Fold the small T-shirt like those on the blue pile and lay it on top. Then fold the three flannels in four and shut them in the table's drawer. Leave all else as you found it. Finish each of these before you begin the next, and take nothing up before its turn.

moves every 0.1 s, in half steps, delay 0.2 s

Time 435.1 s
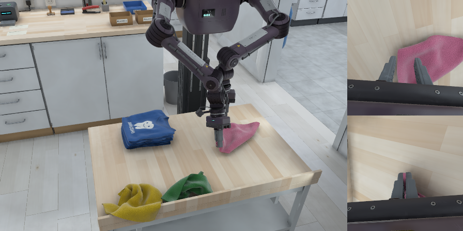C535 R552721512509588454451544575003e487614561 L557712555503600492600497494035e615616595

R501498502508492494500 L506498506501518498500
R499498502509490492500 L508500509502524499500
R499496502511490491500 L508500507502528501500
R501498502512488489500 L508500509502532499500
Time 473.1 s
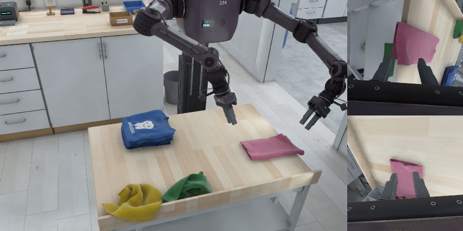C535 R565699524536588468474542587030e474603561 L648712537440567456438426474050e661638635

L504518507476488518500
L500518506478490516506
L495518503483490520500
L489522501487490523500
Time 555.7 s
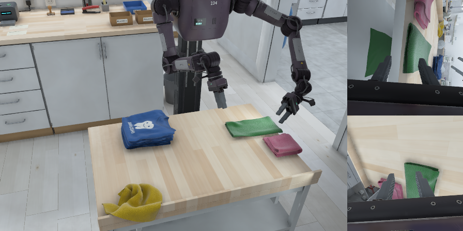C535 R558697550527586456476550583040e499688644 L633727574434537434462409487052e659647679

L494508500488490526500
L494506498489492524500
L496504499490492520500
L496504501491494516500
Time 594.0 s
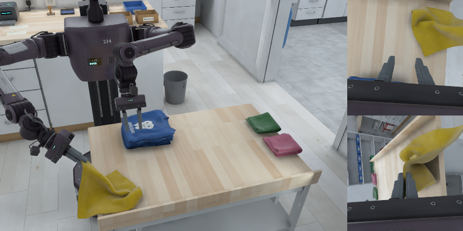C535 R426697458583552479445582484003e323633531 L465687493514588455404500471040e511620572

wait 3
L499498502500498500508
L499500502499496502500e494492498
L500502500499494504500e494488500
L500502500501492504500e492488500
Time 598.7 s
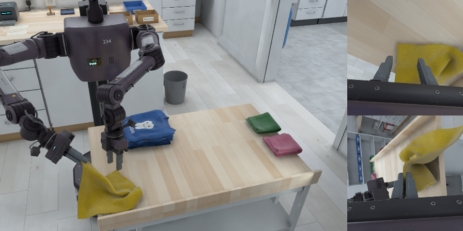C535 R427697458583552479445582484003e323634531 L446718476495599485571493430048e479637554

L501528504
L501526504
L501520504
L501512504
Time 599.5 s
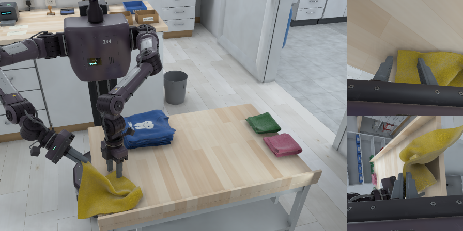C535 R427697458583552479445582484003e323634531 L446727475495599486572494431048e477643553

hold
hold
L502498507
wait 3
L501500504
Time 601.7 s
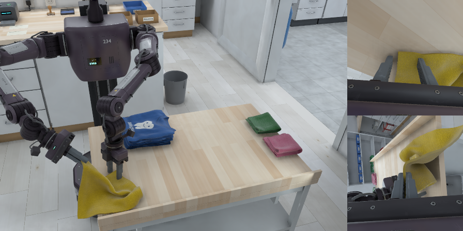C535 R427697458583552479445582484003e323634531 L446729475495599486572494431048e475644553

L506508500500500500493
hold
L504508501500500500494
L504508501
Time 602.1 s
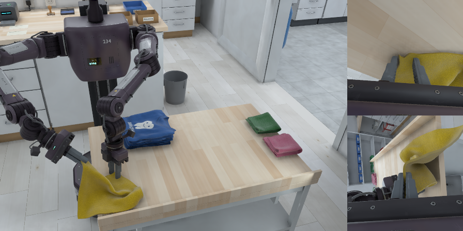C535 R427697458583552479445582484003e323634531 L446729475495599486572494431029e475644553

L503508503500500500495
hold
L503508505499500502493
L503508503
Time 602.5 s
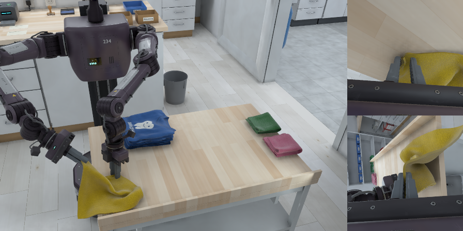C535 R427697458583552479445582484003e323634531 L447729474495599486572493431018e474644553

L503510505502500501494
L503510503502500501494
L503510503
L505510504
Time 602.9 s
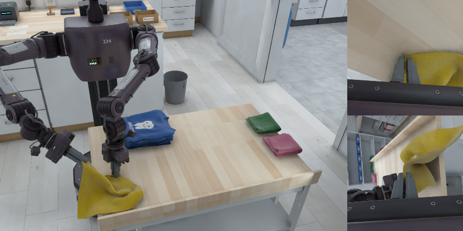C535 R427697458583552479445582484003e323634531 L447728474495599486572494431005e473644553

L505508504
L505508504500500500490
hold
hold
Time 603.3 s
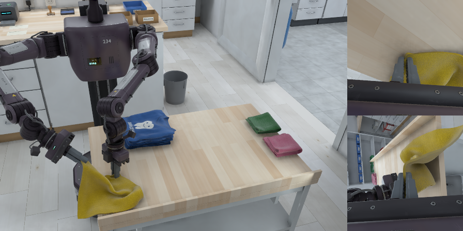C535 R427697458583552479445582484003e323634531 L447728474495599486572494431004e473644553

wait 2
R499498502504502501500 L507500506498504499500
R499498504510504501500 L510490507496506499500
R496498507518506501500 L514474510495510496500
R495496511523508501500 L515458513495514496500
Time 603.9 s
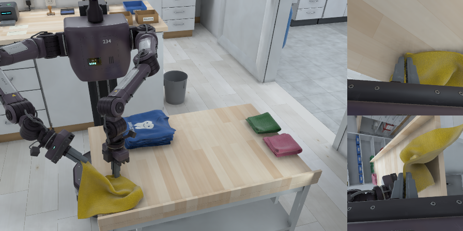C535 R426697458583553480445582488003e323634531 L448728474495599485570492429003e476643553

R495494511525510499500 L515454513493516496500
R495494511527512500500 L517456513493516494500
R495496511529512502500 L517462512495514494500
R497496511527512502500 L517468512497512497500
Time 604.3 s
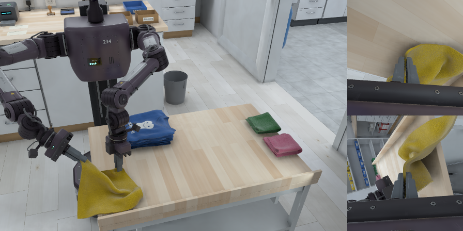C535 R425696459582555484445583505003e323633531 L451720475497598481563487423003e483639554

R498496512527514502500 L519468512497514497500
R498498514529514502500 L523468513497514497500
R498494514531514501500 L525466514497514495500
R495494515533516502500 L525466514497516495500
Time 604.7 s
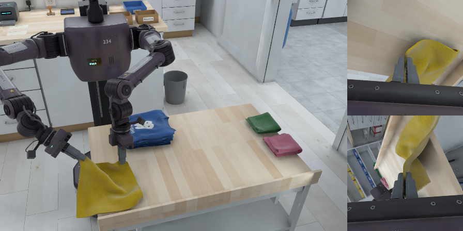C535 R424696461580559488446579527003e322633531 L455713477498598478555483418003e490634557

R495496515532516503500 L525468514497516497500
R497494516530516503500 L527468514497514497500e519470514
R497494516530516503500 L527468514497514495500e514462517
R497494516531516501500 L525470514497514497500e514470515
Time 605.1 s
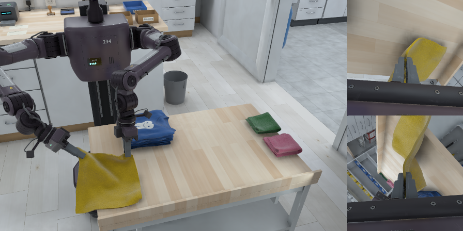C535 R423695464578562493449569551003e323633531 L460706479498597476545480413003e496629560

R497494516531514501500 L523474513497512497500
R498496514529512502500 L524474511497512497500
R498494512524512503500 L522476511499512498500
R498494512522512503500 L519480512499510498500
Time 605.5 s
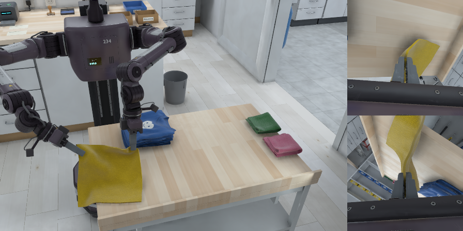C535 R422694467577564500456552573003e323633531 L466699482499597474534476409003e502621565

R498496512520510502500 L516482511499508498500
R497496510516508501500 L512486508499506498500
R500498508510504501500 L509490505498504499500
R501498504506502500500 L507494504498504499500
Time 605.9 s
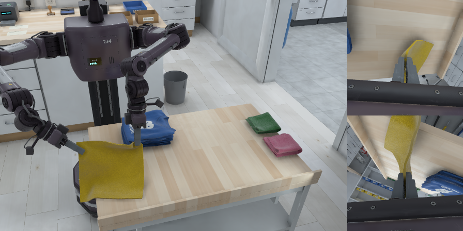C535 R422693469576565504462540583003e323633531 L469695483499596473528475407003e505619567

R501498504504502501500 L505496504
R501498504502502501500
L501498504
hold
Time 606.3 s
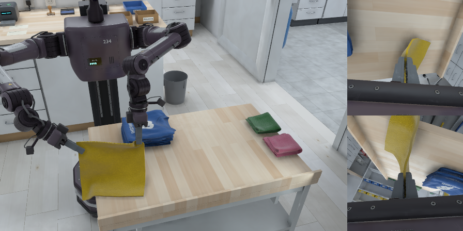C535 R422693469576565505463537585003e323633530 L470695484498596473527474407003e506619568

hold
R499496502e509490497 L501496502
R499488502e507484496 L501488502e493492496
R501476502e507478496 L501476502e493480496
R501464504e507470496 L501466504e495470496
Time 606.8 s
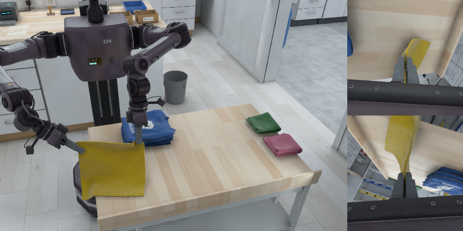C535 R422693469576565505463537585003e323633531 L470694484498596473527474407003e506619568

R501454504e507462496 L501456504e495464496
R501450502e507460496 L501452504e493462496
R501458502e507464496 L501458502e493466494
R501464502e507466496 L501462502e493466494
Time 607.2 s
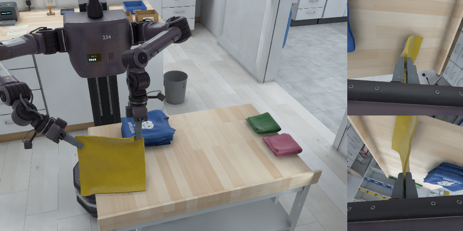C535 R422686469576565504463538585003e323626531 L470687484498596473527474407003e506612569

R501466502e507466496 L501466502e495468494
R501462502e507464496 L501462502e495466494
R501458504e507462496 L501458504e495464494
R501458504e507462496 L501458504e495464494
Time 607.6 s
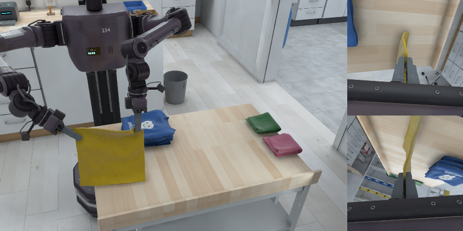C535 R422677469576565504463538585003e323618531 L470678484498596473527474407003e505604568

R501458504e507462496 L501460504e495464494
R501458502e507462496 L501458502e495462494
R501456502e507460496 L501458502e493460496
R501460502e507462496 L501462502e493464496
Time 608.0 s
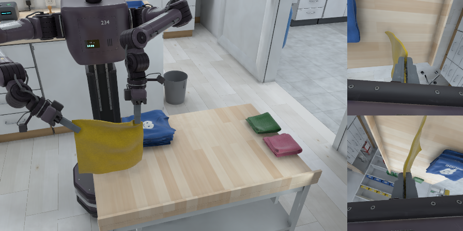C535 R422667469576565504463538585003e323607531 L470668484498596473527474407003e506593568

R501464504e507466496 L501464504e495468494
R501462504e508466494 L501462504e495466494
R501460502e507462496 L503460505e495464494
R501458502e507462496 L503460503e495464494
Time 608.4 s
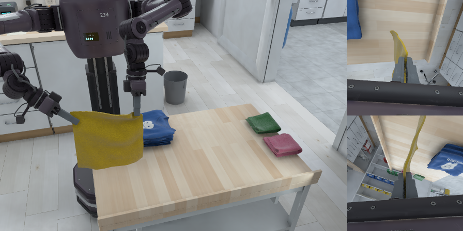C535 R422660469576565504463538585003e323600531 L470661484498596473527474407003e506586568

R501456504e507462496 L501458502e493464494
R499460504e507462496 L501460504e493464494
R501466502e510464495 L501464504e495466494
R501474502e511468493 L501474502e496470493
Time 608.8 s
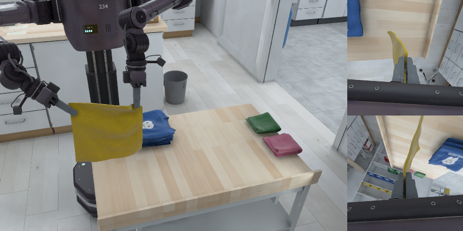C535 R422651469576565504463537585003e323592531 L470652484498596473527474407003e506578569

R501486502 L501486502
R501494502
hold
hold
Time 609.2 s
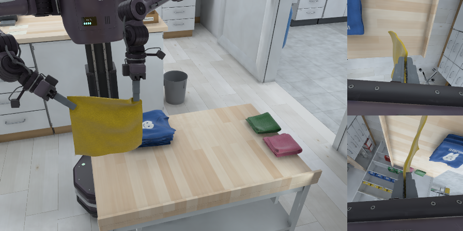C535 R422646469576565504463538585003e323585531 L470647484498596473527474407003e506571568

hold
hold
hold
hold
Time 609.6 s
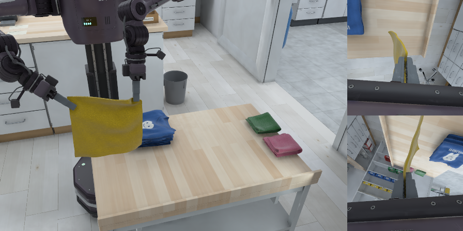C535 R422646469576565505463537585003e323585531 L470647484498596473527474407003e506571568

hold
hold
B499501500
B498505500
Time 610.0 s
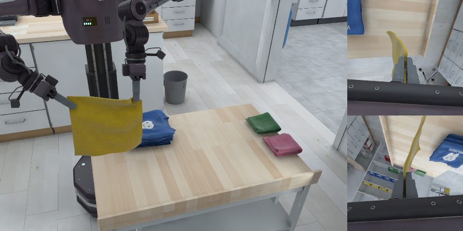C535 R422646469576565505463537585003e323585531 L470647483498596473527474407003e506571568

B495511500
B491518499
B488525499
B485531500
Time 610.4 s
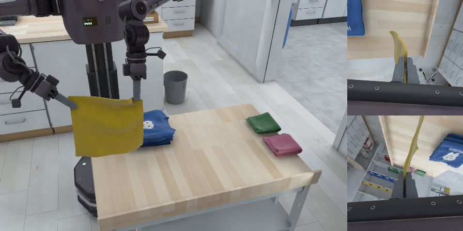C535 R423646471576565505463537585003e327585534 L472647485499596473527474407003e510571572

B483536500
B480541500
B478545499
B476550499
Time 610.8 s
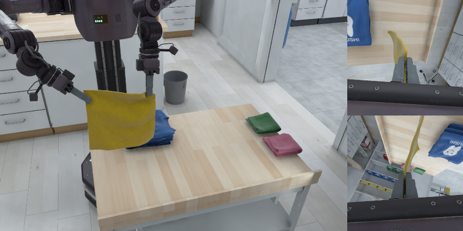C535 R434645481576565504463538585003e336585542 L483647495498596473527474407003e519571580

B475554499
B473557499
B471560499
B470562500
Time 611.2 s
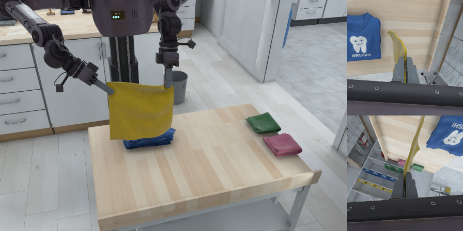C535 R453646498576565504463537585003e358585563 L502647513498596473526474407003e541571600

B469564499
B469564499
B469565499
B469564499
